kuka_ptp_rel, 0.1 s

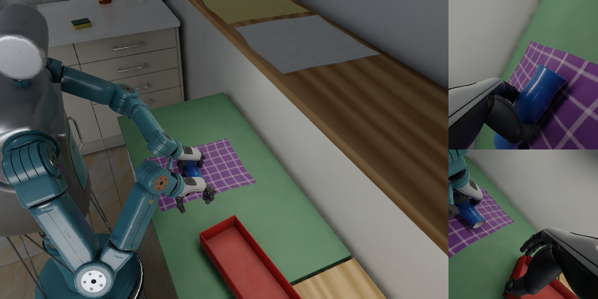R joints 19 34 6 135 38 -100 15, 442 -299 139, 3 1 -100, 99 15 3, 62, tips 15 8 124, 21 85 126, 4 86 125. L joints 69 -4 -86 78 20 -98 74, 508 -38 21, 0 30 -96, -100 -1 0, 43, tips 16 -18 124, 21 -74 125, 4 -77 125. Torso joints 262. Base. Camera 274 -910 938, 29 68 -68, 92 -38 1

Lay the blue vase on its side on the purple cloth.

R: GRIP(62.5)
L: GRIP(28.0)
L: SET_thumb({thumb_x -1.4, thumb_y 14.8, thumb_z 5.6})
L: SET_index({index_x -0.4, index_y -10.0, index_z 2.9})
L: SET_middle({middle_x 0.1, middle_y -5.8, middle_z 1.0})
